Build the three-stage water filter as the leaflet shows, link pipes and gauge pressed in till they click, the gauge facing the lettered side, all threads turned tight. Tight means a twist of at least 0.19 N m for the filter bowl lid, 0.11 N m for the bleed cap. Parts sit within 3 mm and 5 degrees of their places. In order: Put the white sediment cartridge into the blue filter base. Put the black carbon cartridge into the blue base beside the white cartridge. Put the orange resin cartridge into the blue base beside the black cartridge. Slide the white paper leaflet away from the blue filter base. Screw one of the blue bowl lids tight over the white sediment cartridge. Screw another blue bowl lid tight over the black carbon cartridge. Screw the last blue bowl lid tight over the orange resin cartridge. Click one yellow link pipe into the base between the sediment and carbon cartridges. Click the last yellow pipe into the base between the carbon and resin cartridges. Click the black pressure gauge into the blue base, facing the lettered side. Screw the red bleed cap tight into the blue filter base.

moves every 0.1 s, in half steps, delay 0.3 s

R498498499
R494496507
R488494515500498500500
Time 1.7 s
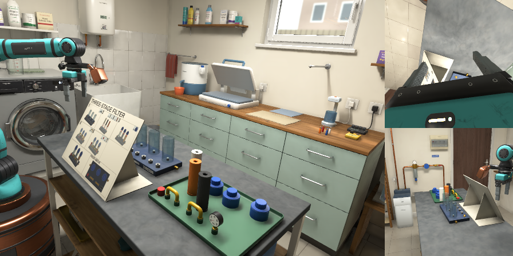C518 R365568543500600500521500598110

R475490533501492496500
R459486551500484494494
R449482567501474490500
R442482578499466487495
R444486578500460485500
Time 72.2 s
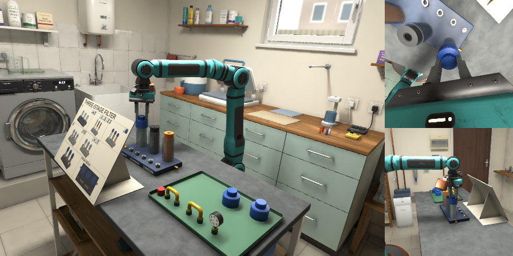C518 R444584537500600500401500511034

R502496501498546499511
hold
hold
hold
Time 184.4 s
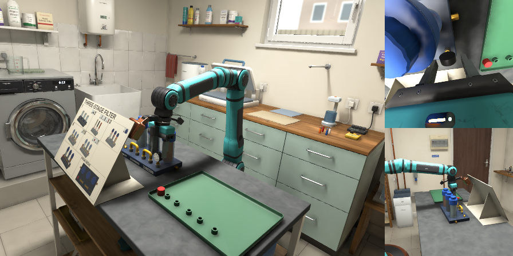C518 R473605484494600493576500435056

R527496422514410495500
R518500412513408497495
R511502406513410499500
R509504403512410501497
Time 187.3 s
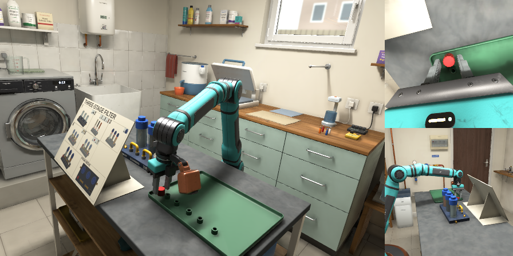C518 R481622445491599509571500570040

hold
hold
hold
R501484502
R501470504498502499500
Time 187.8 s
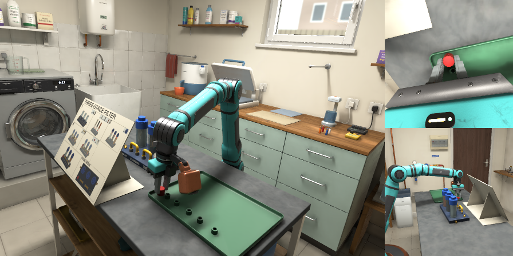C518 R481622445491599509571500571026

R496444514496508499500
R491422527495518497500
R481404547493532494500
R473396563490544491500
R465396578486554492500
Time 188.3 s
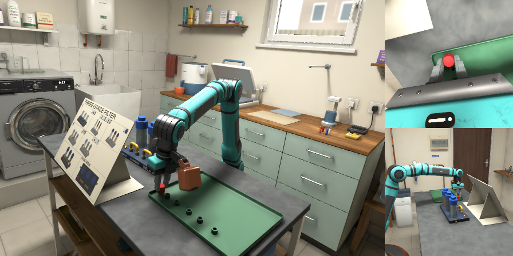C518 R481618445492599508572500570026

R461400585484560491500
R459404591483562493500
R456408594483564495500
R453416599484568498500
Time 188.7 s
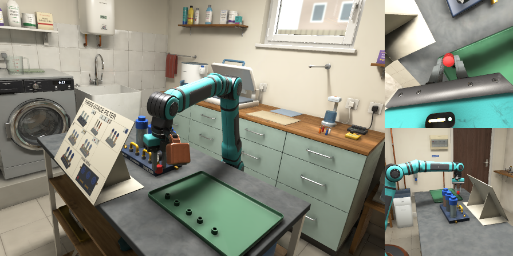C518 R477602454498600504586500552026

R449430604485574500500
R441452611487582501500
R436472615491588502500
R431488618494592500500
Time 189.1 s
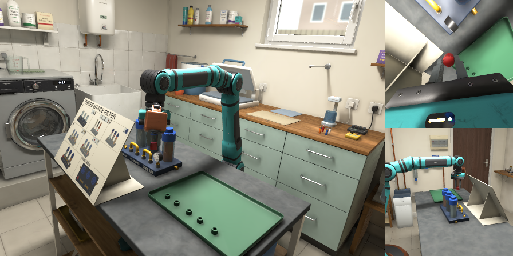C518 R470589468501600495598500521026

R429498618498594501500
R428504615498596501500
R426508615499596502500
R422512612499596502500
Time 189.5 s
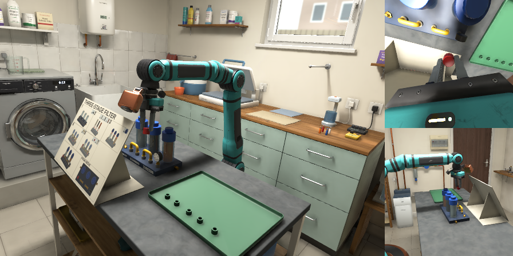C518 R458581489497599488594499466026

R421514609502596501500
R420518605502596499500
R422520597503592495500
R436528582505580491500
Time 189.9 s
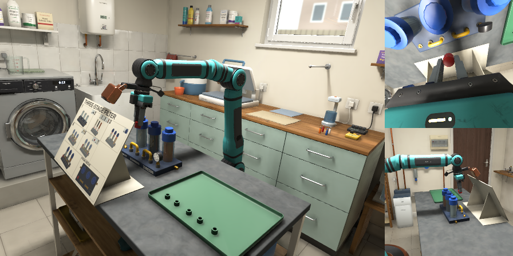C518 R445582508490599490561498420026

R454540564506566485500
R473564538506546477500
R483586518504530470500
R487600503500516469500
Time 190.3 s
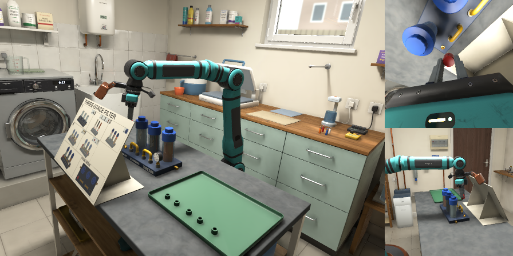C518 R433585523489599495516497401026

R491596495497508474500
R497576495496504482500
R501552498
R502526501
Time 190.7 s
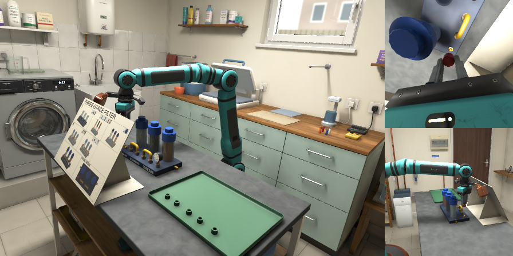C518 R428599529505600500487500401026

hold
hold
hold
hold
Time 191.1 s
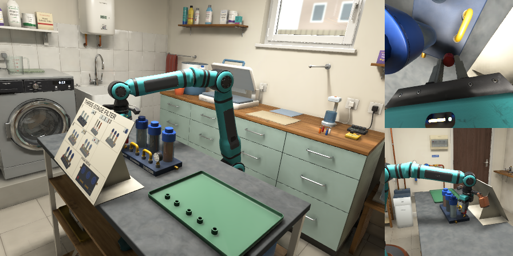C518 R427610528512599498485500401026

R499502502
R500508500
R500512500
R502512501
R501510502
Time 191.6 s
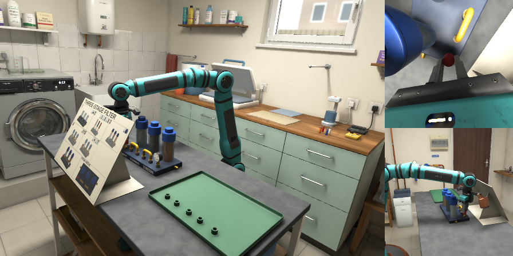C518 R427611528512599498485500401026

R501508502
hold
R501502502
hold
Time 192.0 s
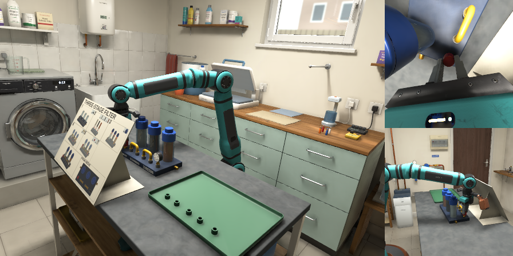C518 R427613528512599498485500401026

hold
R501498502502508499505
R504498501505516497500
R504498501510528494500
R504498501517538492500
R503498503520544493500
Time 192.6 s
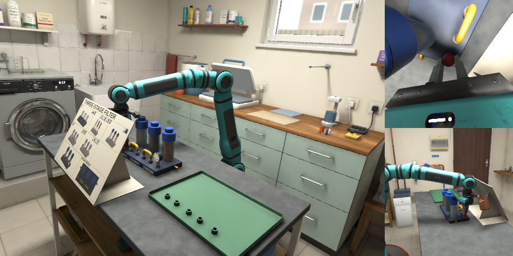C518 R427614528512599498485500401026

R503498503522546494500
R502498501521544497500
R502498501523550498500
R502500501524576502500
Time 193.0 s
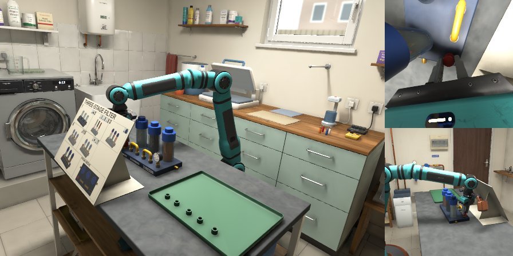C518 R427614528516599502466507406027

R502500501525606507500
R502500501526628511500
R502502501526634511500
R502502501526636511500
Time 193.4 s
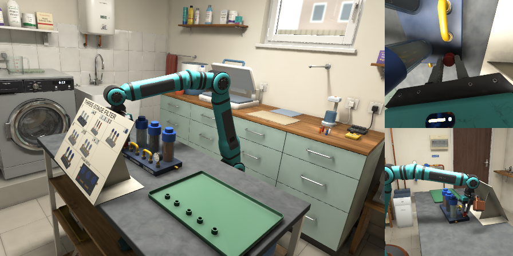C518 R427613528518598509439518423028

R502502501526638511500
R502502501525638513500
R500502500524630513500
R500502500516592509500
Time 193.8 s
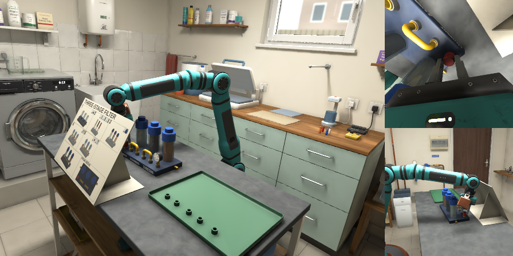C518 R427613528518598510402519490028

hold
hold
R500500500499504502500
hold
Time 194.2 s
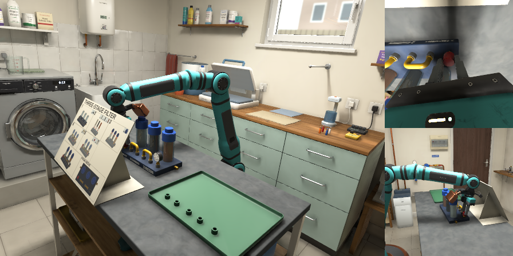C518 R427614528518598510422509561027

hold
R499498502499500502511
R499498502499492502500
R501496502492454498500
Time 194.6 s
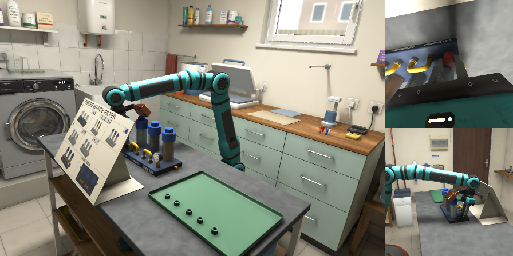C518 R427614528519598510426508567027

R504494501483412493500
R504494501476378487500
R501496502475368487500
R501498502475364487500
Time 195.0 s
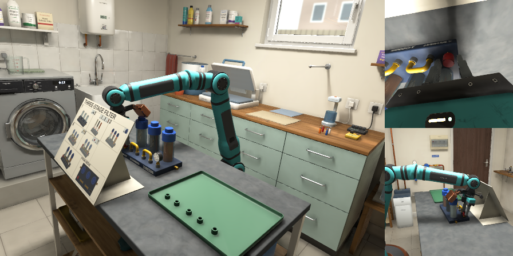C518 R427614528518598510422508562038

R501498502475364487500
R502498501475364487500
R502498501475366487500
R501496502474366489500
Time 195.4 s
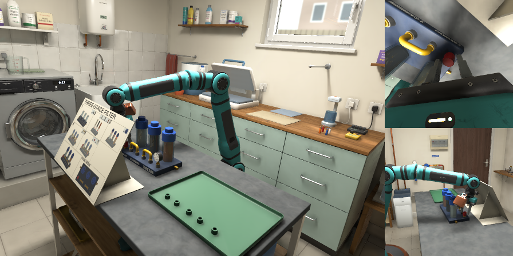C518 R427614528519598510402519491038

R503496503474366489500
R503496503474364489500
R501498502475372487500
R501498502482410491500
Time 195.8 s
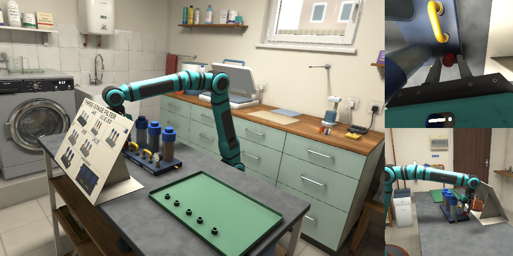C518 R427614528519598510441520422038

R501496502491454495500
R501496502
hold
hold
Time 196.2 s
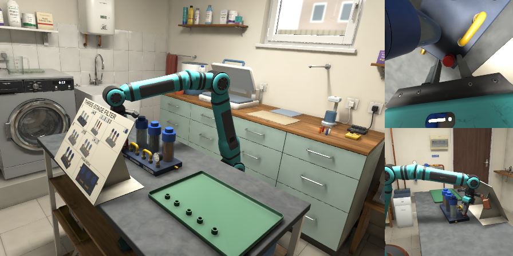C518 R427614528519598510512508401038

R501498502498500499485
hold
hold
hold
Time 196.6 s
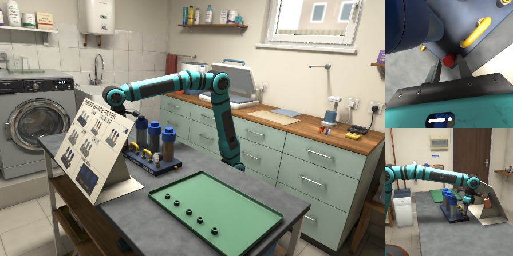C518 R427614528518598510518507402038

R501496502505524503495
R501496502512568507500
R501498502520608511500
R501498502525630513500
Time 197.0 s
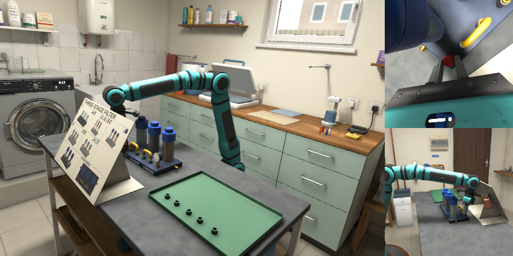C518 R427614528518598510518506402027

R501498502528634512500
R502498501528634510500
R502498501528634510500
R502498501528634510500
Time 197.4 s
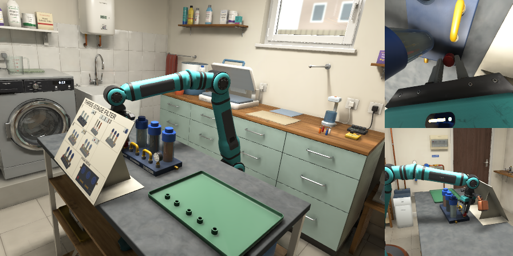C518 R427614528517598508458515411028

R502498501528636510500
R502498501526636511500
R502498501525636513500
R500498500525634513500
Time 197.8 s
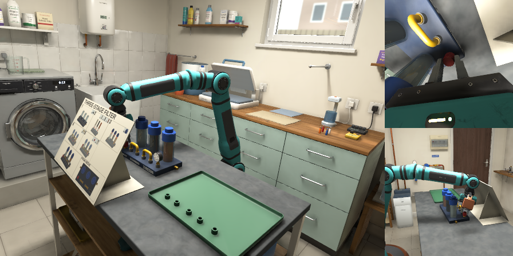C518 R427614528517598509406519471028

R500498500520610511500
R499498502511568507500
R499498502503528503510
hold
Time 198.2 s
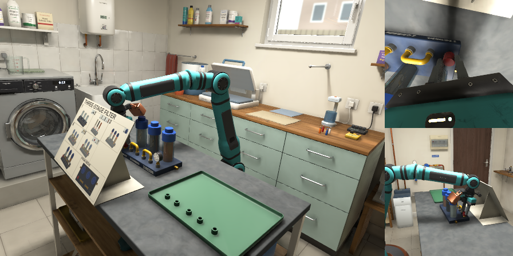C518 R427614528518598510414511550027

hold
hold
R504496501496476499500
R504498501487432494500
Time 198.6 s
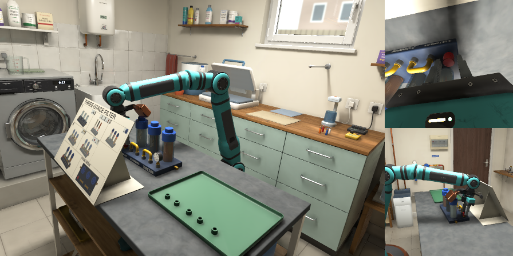C518 R427614528518598510426507567037

R502498501480392490500
R501498502475370487500
R501496502475366487500
R501498502475364487500
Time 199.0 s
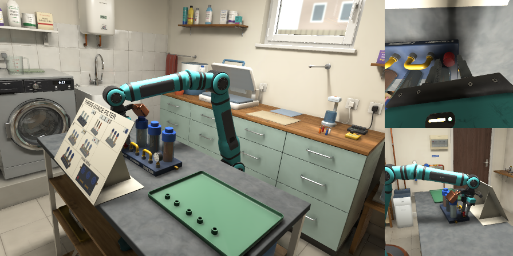C518 R427614528518598510414511549037

R501496502475364487500
R501498502475364487500
R501496502474366489500
R503496503474366489500
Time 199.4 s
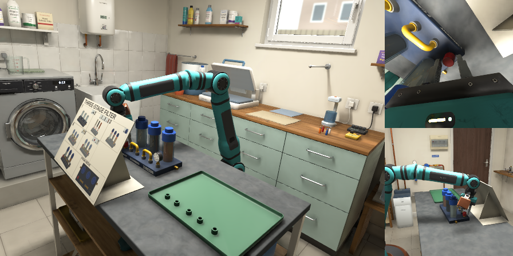C518 R427614528519598510407521471037

R503496503474366489500
R501498502475366487500
R501498502478390490500
R501498502487432494500
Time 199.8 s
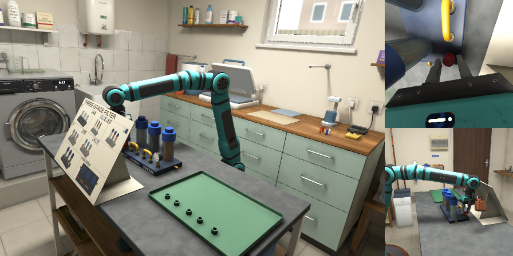C518 R427614528519598510459517411037

R501496502494472498500
hold
hold
hold
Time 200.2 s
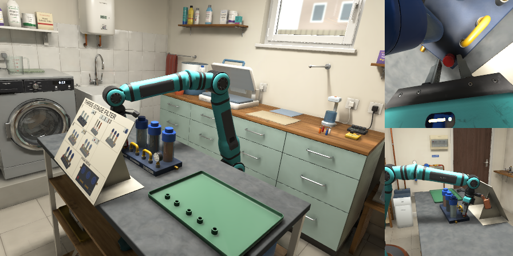C518 R427614528518598510517507402037

R502498501500502500485
hold
hold
hold
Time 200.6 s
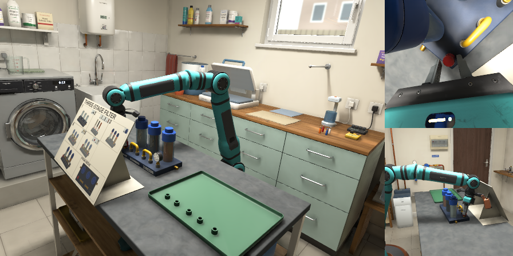C518 R427614528518598510518507402037

R501498502503524503500
R501498502511566507495
R501498502520606511500
R501498502525628513500
R501498502530634512500
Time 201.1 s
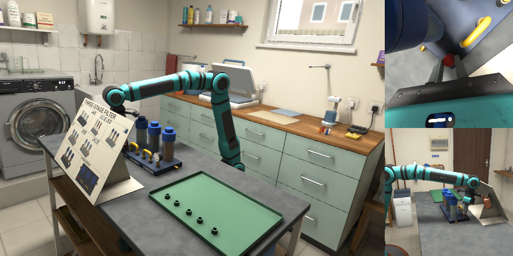C518 R427614528518598510515507401027

R502498501528634512500
R502498501528634512500
R502498501528634512500
R502498501528636512500
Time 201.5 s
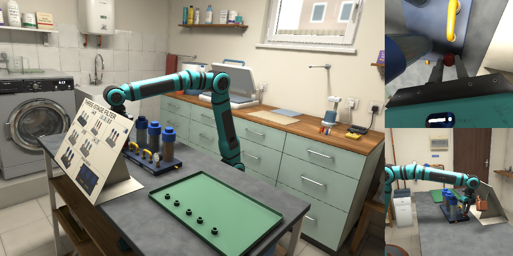C518 R427614528518598508449516415028

R502498501526636511500
R502498501525636513500
R500498500524634513500
R500498500520610511500
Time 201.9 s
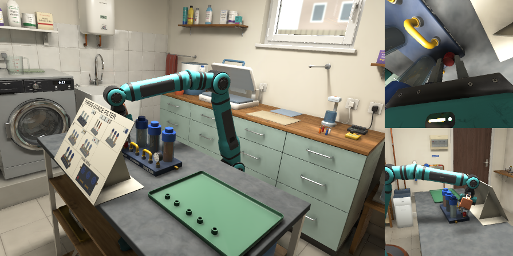C518 R427614528518598510404519481028

R500498500512568507500
hold
hold
hold
